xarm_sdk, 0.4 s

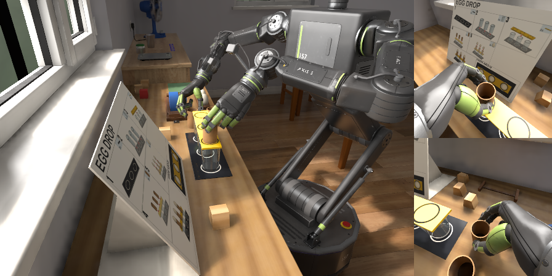R 461 -245 57, 19 51 -84, 94 -35 0, 38, tips 15 19 125, 24 72 126, 6 72 126, -10 40 66, -21 39 60. L 567 44 151, 31 -48 -82, -84 -54 0, 39, tips 15 -18 124, 24 -72 126, 7 -72 126, -10 -41 61, -22 -40 55. Base. Camera 971 640 482, -48 -74 -46, -84 55 -1
right.set_servo_cartesian([460.6, -245.4, 56.5, 179.8, -33.3, 69.9])
right.set_gripper_position(334)
right.move_thumb(14.9, 19.4, 124.7)
right.move_index(24.0, 72.2, 125.6)
right.move_middle(5.9, 72.1, 125.9)
right.move_ring(-10.0, 40.2, 66.3)
right.move_little(-20.9, 39.4, 59.5)
left.set_servo_cartesian([567.3, 44.1, 150.7, 180.0, -34.6, -57.5])
left.set_gripper_position(341)
left.move_thumb(15.3, -18.5, 124.3)
left.move_index(24.0, -72.0, 125.6)
left.move_middle(6.5, -72.0, 126.2)
left.move_ring(-9.6, -41.3, 60.6)
left.move_little(-21.6, -40.5, 54.8)
base.move(0.0, 0.0, 0.0)

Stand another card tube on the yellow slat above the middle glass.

right.set_servo_cartesian([461.1, -245.8, 59.1, 179.9, -33.3, 69.9])
right.set_gripper_position(194)
right.move_thumb(15.1, 24.9, 123.8)
right.move_index(23.2, 69.3, 124.8)
right.move_middle(5.9, 69.2, 124.2)
right.move_ring(-10.0, 40.2, 63.3)
right.move_little(-20.9, 39.5, 56.5)
left.set_servo_cartesian([567.4, 44.1, 162.0, 180.0, -34.6, -57.5])
left.set_gripper_position(529)
left.move_thumb(15.2, -9.9, 124.3)
left.move_index(24.0, -84.0, 125.7)
left.move_middle(6.5, -84.0, 125.2)
left.move_ring(-9.6, -39.3, 63.7)
left.move_little(-20.6, -38.5, 57.9)
base.move(0.1, 0.1, 0.0)
